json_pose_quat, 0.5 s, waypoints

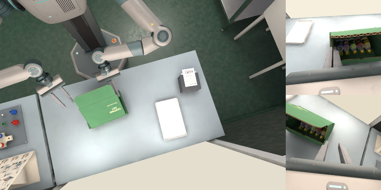R 560 -166 173, 63 10 -77, 30 -95 12, 39. L 598 109 112, 75 2 -66, 6 -100 4, 2. Base. Camera 798 202 1132, -14 5 -99, 34 94 0
{"right": {"position": [0.560, -0.166, 0.173], "rotation": [0.006, 0.926, 0.164, 0.341], "gripper": 0.039}, "left": {"position": [0.598, 0.109, 0.112], "rotation": [0.004, 0.909, 0.036, 0.414], "gripper": 0.002}, "base": [0.000, 0.000, 0.000]}

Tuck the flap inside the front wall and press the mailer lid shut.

{"right": {"position": [0.589, -0.178, 0.260], "rotation": [0.040, 0.865, 0.439, 0.241], "gripper": 0.066}, "left": {"rotation": [0.006, 0.910, 0.037, 0.413], "gripper": 0.000}}
